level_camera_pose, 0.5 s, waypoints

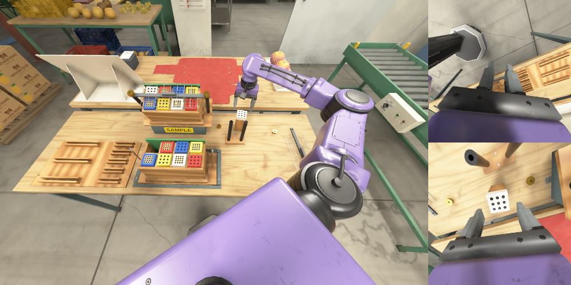R 147 507 553, -1 100 0, -98 -1 18, 72. L -462 343 -43, 0 100 0, -78 0 63, 26. Base. Head -31 57. Camera 665, 0 83 55, 100 0 0
R537627388499600500402499518072 L384586239500600500422500563026 B500500500 E500500

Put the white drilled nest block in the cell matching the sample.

R537637387499600500402499518072
